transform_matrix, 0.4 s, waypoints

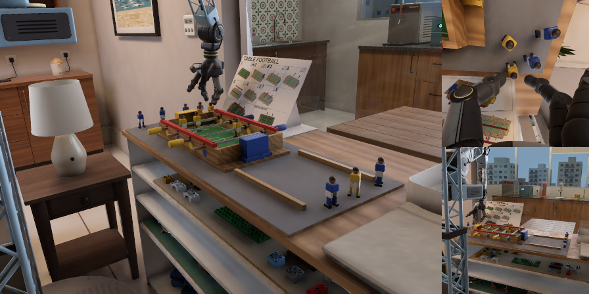R 759 323 102, -2 14 -99, -13 98 14, 34, tips 0 -30 176, 30 123 159, 0 27 178, -30 125 157. Base. Camera 53 -1098 420, 44 84 -32, 88 -48 -6
matrix: -0.992 -0.128 -0.019 0.759 -0.130 0.982 0.137 0.323 0.001 0.138 -0.990 0.102; gripper: 0.034; thumb: 0.000 -0.030 0.176; index: 0.030 0.123 0.159; middle: 0.000 0.027 0.178; ring: -0.030 0.125 0.157
base: 0.000 0.000 0.000

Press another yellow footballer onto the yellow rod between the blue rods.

matrix: -0.991 -0.129 -0.019 0.759 -0.130 0.982 0.137 0.324 0.001 0.138 -0.990 0.068; index: 0.030 0.125 0.157
